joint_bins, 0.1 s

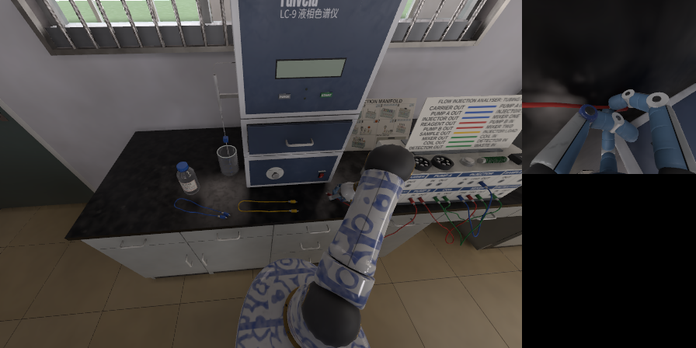R joints 35 54 -11 90 55 52 -130, 523 -255 0, 34 38 -86, 59 63 51, 16, tips 0 28 101, 9 3 130, -9 4 130. Torso joints 543. Base. Head -5 47. Camera 19 144 747, 68 -6 -73, -9 -100 0

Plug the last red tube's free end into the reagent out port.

128 128 128 128 128 128 128 0 128 128 128 126 127 125 130 127 125 128 128 128 128 128 128
